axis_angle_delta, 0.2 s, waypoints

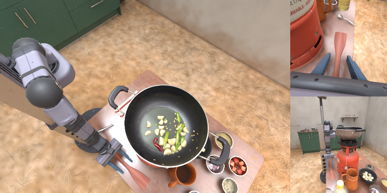R 9 -555 24, 5 -67 -74, -100 -7 0, 60. Camera 62 -642 912, 33 30 -90, 68 -73 1

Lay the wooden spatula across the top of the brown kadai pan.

position: 0.0 0.0 -1.0; rotation: 0.62 0.78 0.10 0.6
